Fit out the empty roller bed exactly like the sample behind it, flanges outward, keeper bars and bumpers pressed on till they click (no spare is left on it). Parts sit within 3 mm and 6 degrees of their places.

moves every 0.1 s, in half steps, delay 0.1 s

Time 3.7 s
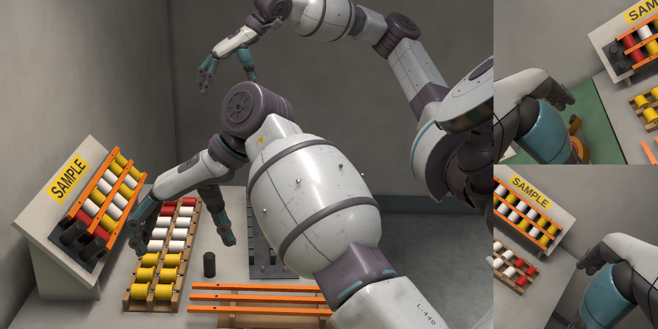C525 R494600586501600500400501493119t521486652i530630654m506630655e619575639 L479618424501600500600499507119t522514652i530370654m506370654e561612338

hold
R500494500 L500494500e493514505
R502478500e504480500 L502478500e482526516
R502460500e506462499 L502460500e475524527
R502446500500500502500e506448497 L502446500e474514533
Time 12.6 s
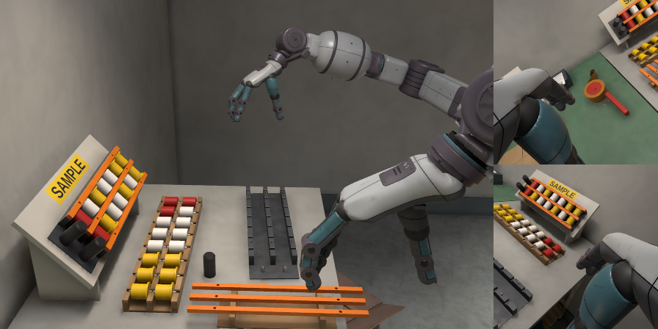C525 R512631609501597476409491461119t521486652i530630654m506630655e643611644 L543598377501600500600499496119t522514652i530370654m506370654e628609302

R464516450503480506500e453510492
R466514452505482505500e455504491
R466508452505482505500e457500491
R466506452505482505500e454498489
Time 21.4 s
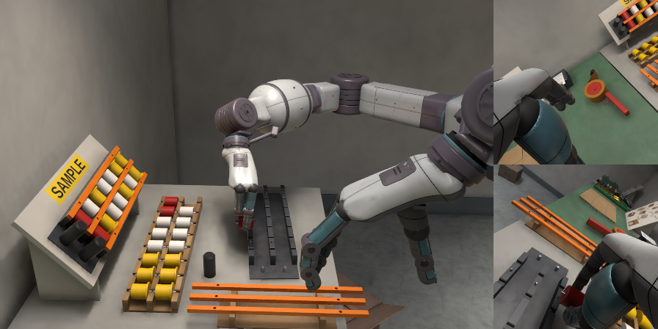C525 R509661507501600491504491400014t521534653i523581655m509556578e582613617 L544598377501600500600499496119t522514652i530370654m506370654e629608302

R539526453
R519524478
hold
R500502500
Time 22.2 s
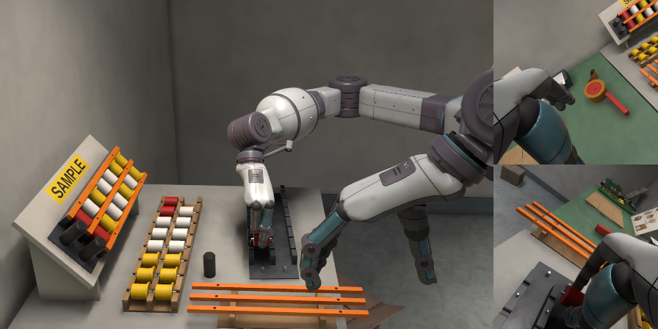C525 R514665500501600491504491401014t521534653i523581655m509556578e582615617 L543598377501600500600499496119t522514652i530370654m506370654e629608302

R504510502
R502510502
R500516500
R500522500
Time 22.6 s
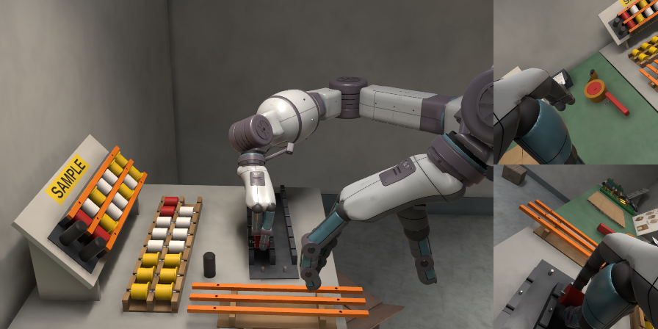C525 R515667501501600491505491401014t521534653i523581655m509556578e582616617 L543598377501600500600499496119t522514652i530370654m506370654e629608302

R498524498
R498520500
R500516500
R500512500t501505499i500495499
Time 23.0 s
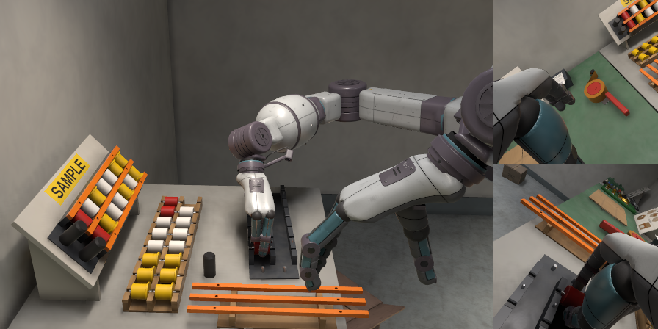C525 R515672501501600491505491401014t521534653i523581655m509556578e582618617 L543598377501600500600499496119t522514652i530370654m506370654e629608302

R500508500t500502500i500498500
R500504500t500499500i500501500
hold
Rt500499500i500501500
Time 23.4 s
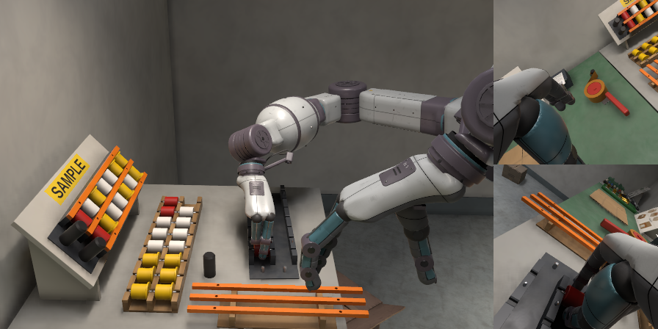C525 R515673500501600491505491401016t521533653i523583655m509556578e582619617 L543598377501600500600499496119t522514652i530370654m506370654e629608302

Rt500499500i500501500
Rt500497500i500503500
Rt500497500
Ri499503500m500499504
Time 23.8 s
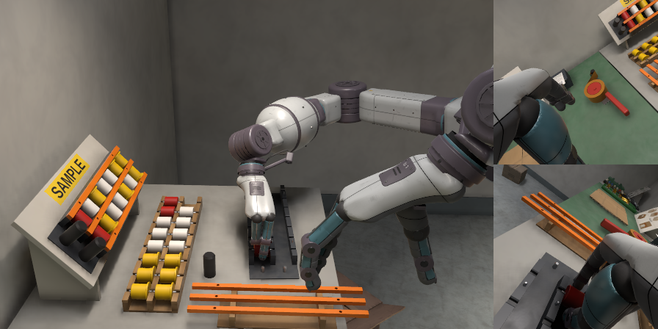C525 R515673500501600491505491401020t521530653i523585655m509556578e582619617 L543598377501600500600499496119t522514652i530370654m506370654e629608302

R500498500t501500500m500499507
R500486500i500500499m500500507
R498468502m500500508e498480500
R493442509m500500503e500470504
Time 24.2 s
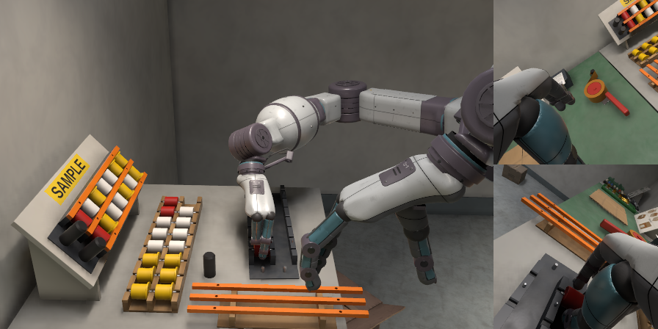C525 R515671501501600491505491401020t522530653i522586655m509555585e582619617 L543598377501600500600499496119t522514652i530370654m506370654e629608302

R482430516m500500503e498468502
R455446532502502500500m500500503e491476495
R427476547504502500500
R409496561506502499500m500500503
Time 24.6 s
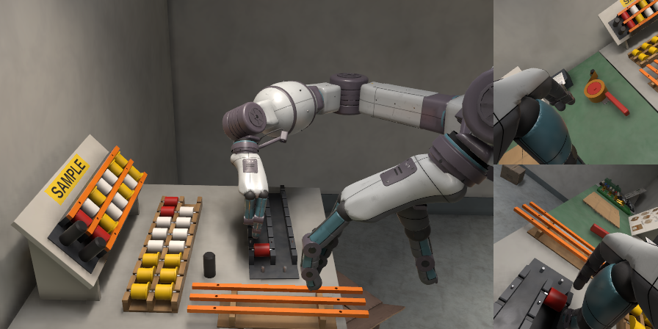C525 R506659507500600492505492400020t522530653i523586654m509555591e580613616 L544598377501600500600499496119t522514652i530370654m506370654e629608302

R403502566506502499500m500500502e473498475
R401500564e470496471
R401498564506504501500e466492468
R401500564506504501500e465492464
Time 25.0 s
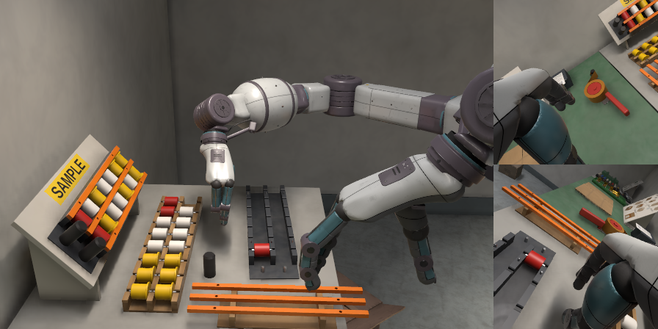C525 R486659521501600494503494400020t522530653i523586654m509554592e574612610 L543598377501600500600499496119t522514652i530370654m506370654e629608302

R401502566506504501500e461492458
R399500567506502501500e456490449
R401502564508502501500e453490441
R405508562e448492434
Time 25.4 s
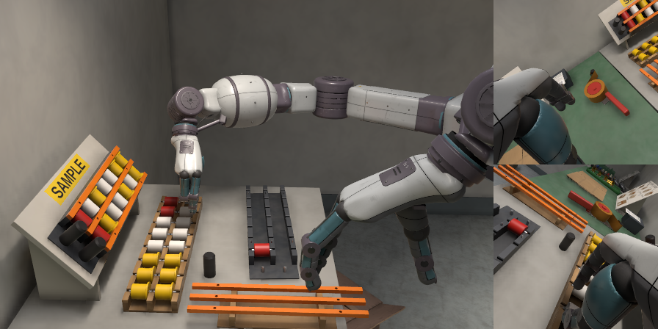C525 R469659533501600497501497400020t522530653i523586654m509554592e568612603 L543598377501600500600499496119t522514652i530370654m506370654e629608302

R412516557506504501500e447494430
R435518542
R461512525
R485508512504500502500
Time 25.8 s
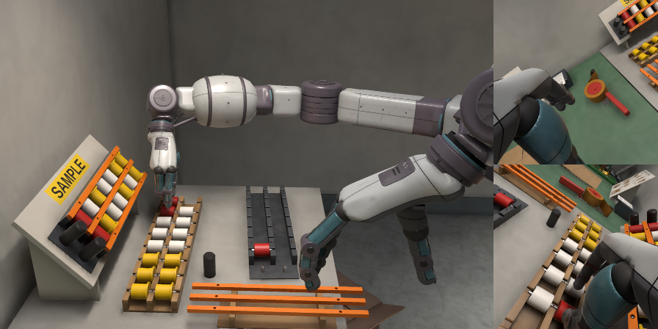C525 R453663544502600499500499400020t522530653i523586654m509554592e557611589 L543598377501600500600499496119t522514652i530370654m506370654e629608302

R496502502504500502500
hold
hold
R498508500
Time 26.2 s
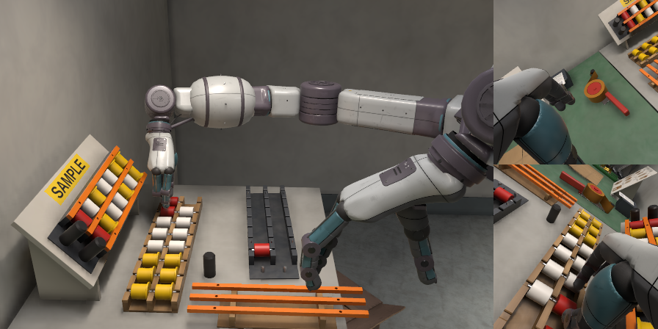C525 R453663544501600500500500400020t522530653i523586654m509554592e557611588 L544598377501600500600499496119t522514652i530370654m506370654e629608302

R498518502
R498536502500502502500
R500548502t500501500
R500544502t499504500i500497500
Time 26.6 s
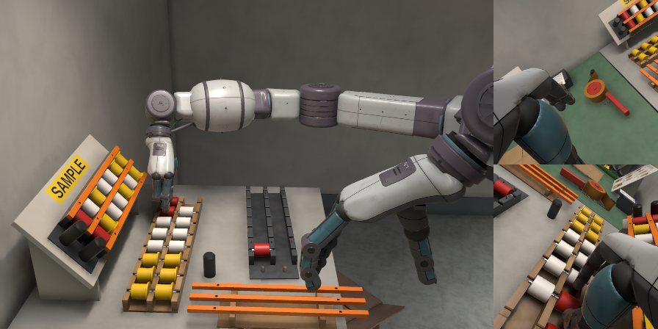C525 R452669544500600501499501400020t522530653i523586654m509554592e557614588 L543598377501600500600499496119t522514652i530370654m506370654e629608302

R500526500500500500500
R500510498t499504500
Rt500504500i500501500
R500500500t501500500i500501500
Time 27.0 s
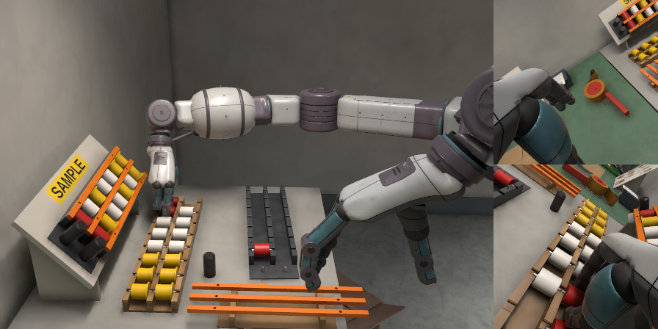C525 R452673544500600501499501400015t521534653i523585654m509554592e557616588 L543598377501600500600499496119t522514652i530370654m506370654e629608302

Rt501503499i501496499m500500499
Rt501504499i501492499m500499496
Rt500505499i500494499
R500498500t500506499i500495499m500500496
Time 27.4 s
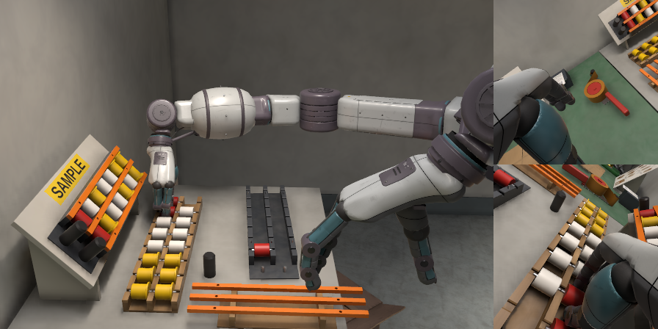C525 R452673544500600501499501400013t522535653i523583654m509554589e557616588 L543598377501600500600499496119t522514652i530370654m506370654e629608302

R500486500m500500496
R502468500i501495499m500500496e498478504
R507442495m500500496
R521430487
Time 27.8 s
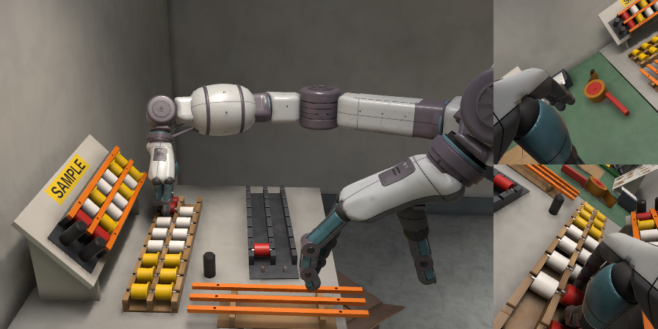C525 R452669544500600501499501400013t521535653i523583654m509554585e557614588 L543598377501600500600499496119t522514652i530370654m506370654e629608302

R547446472500498500500t501506499m500500496
R574474459e544492563
R591494449e553498570
R600498444498498498500m500501498e554502566
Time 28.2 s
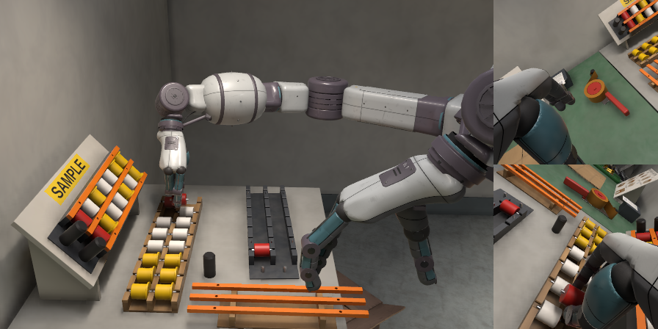C525 R463659538500600502500502400013t521535653i523583654m509554581e563610597 L543598377501600500600499496119t522514652i530370654m506370654e629608302

R604502441498498498500e549504559
R604500441498498498500e549502553
R604502441498498498500e541502543
R602500441498496498500e537502536
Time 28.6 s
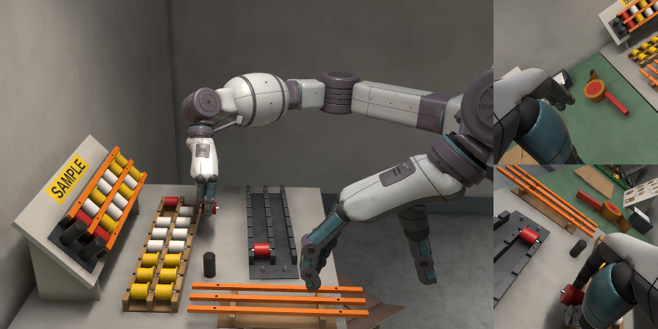C525 R486659524499600502501502400013t521535653i523583654m509555579e575610611 L543598377501600500600499496119t522514652i530370654m506370654e629608302

R604502441e532502530
R603500439e529500527
R603500439498498498500e525498521
R601502439498496498500e520498518
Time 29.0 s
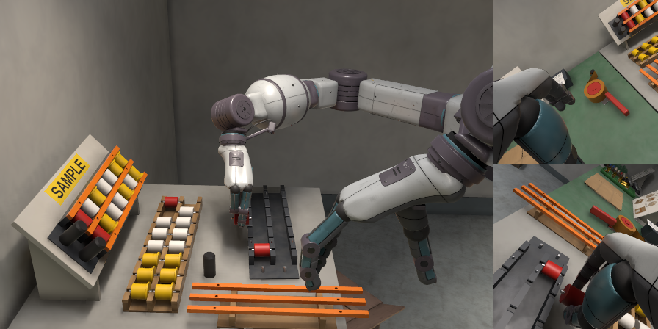C525 R507659512500600502502502400013t521535653i523583654m509555579e582609617 L543598377501600500600499496119t522514652i530370654m506370654e629608302

R598510444e518502516
R591520449e513506510
R564524464
R538524479498498498500
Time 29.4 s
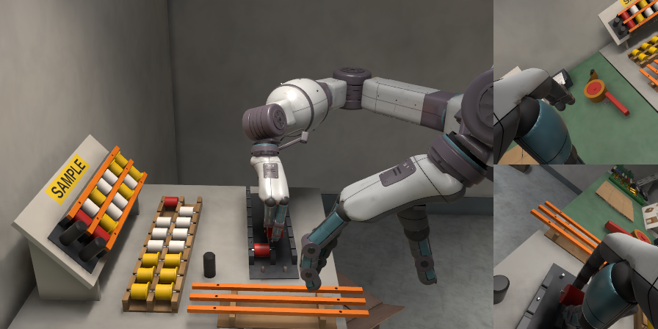C525 R524662503500600502504502400013t521535653i523583654m509555579e584609619 L543598377501600500600499496119t522514652i530370654m506370654e629608302

R517518492
hold
R500502498
hold
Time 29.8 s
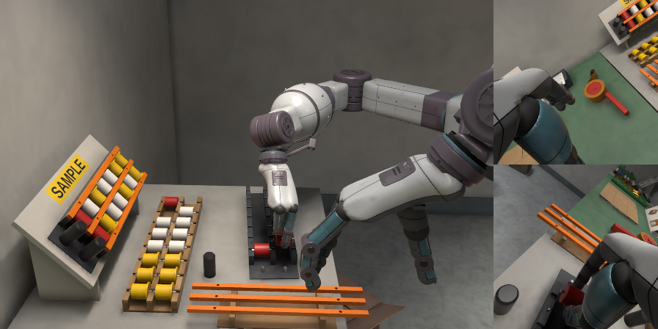C525 R527665501500600501504501400013t521535653i523583654m509555579e585611619 L543598377501600500600499496119t522514652i530370654m506370654e629608302

hold
hold
R500506502
R500514502500498502500
R500522502
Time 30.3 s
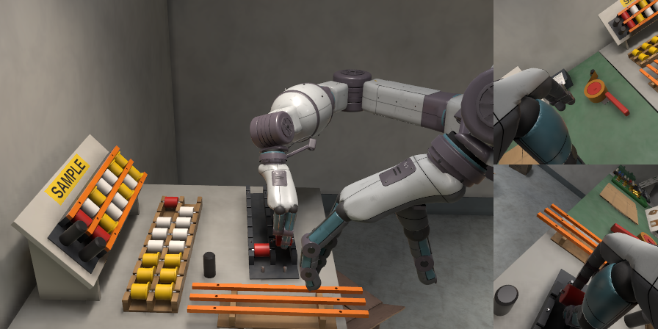C525 R527665501500600501504501400013t521535653i523583654m509555579e585611619 L543598377501600500600499496119t522514652i530370654m506370654e629608302

R500524500
R500524500
R500522500
R500516502
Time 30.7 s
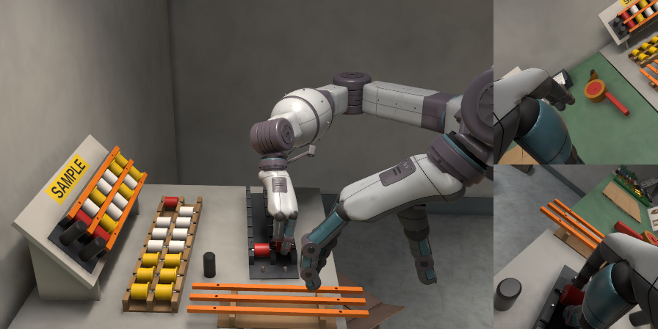C525 R527670501499600501505501400013t521535653i523583654m509555579e585614619 L543598377501600500600499496119t522514652i530370654m506370654e629608302

R500512500t501504499i500496499
R500508500t500501500i500499500
Rt500499500i500501500
hold
